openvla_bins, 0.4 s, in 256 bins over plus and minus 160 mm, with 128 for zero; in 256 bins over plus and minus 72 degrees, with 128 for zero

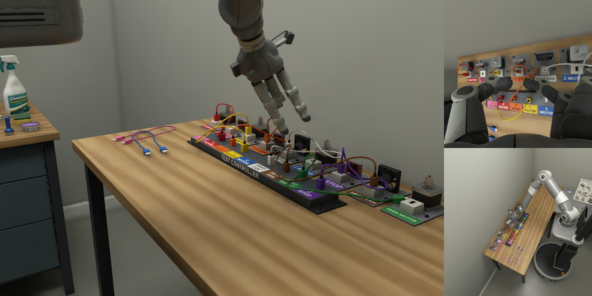R 119 -124 1092, 29 62 73, 42 60 -68, 19, tips 0 -22 158, 30 125 157, 0 20 160, -30 125 156. Base. Camera 378, -1 -95 -31

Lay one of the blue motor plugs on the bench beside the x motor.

118 125 126 118 133 133 31 128 128 128 128 128 128 128 128 128 128 128 128 128 128 128
